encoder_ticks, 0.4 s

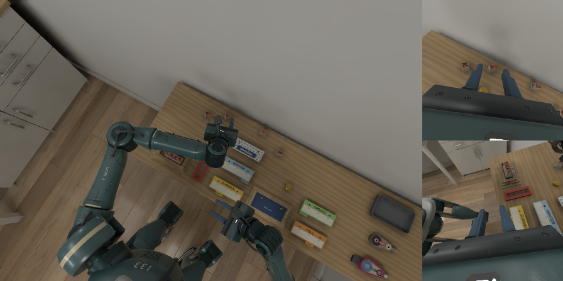R joints 57 25 -41 114 -83 86 -27, 363 17 153, -19 74 -65, 97 25 1, 29. L joints 85 34 -85 96 -143 93 90, 614 212 102, 66 38 -65, 51 -86 0, 42. Torso joints 289. Base. Camera 379 63 1014, 15 14 -98, 69 -72 0
2700,2336,1576,3345,1104,3028,1741,29,3019,2438,1078,3142,416,3107,3068,42,289,0,0,2048

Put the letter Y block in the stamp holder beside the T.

2640,2388,1592,3365,1114,3023,1683,29,3053,2247,973,2870,485,3192,3257,42,291,0,0,2048
